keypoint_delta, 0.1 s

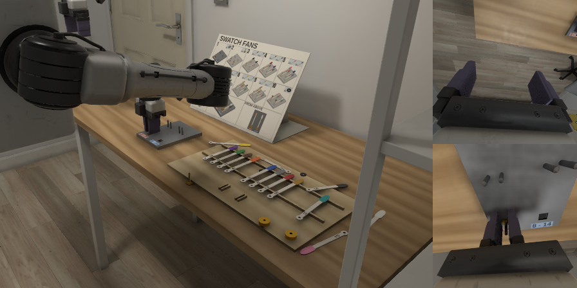R -205 507 1152, 0 100 -1, 65 0 -76, 14. L -461 234 1339, 0 100 0, 63 0 -78, 94. Base. Camera 538, 0 44 90, 100 0 0

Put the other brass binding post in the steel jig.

R500493500500500500500500500 L500500500 B500500500
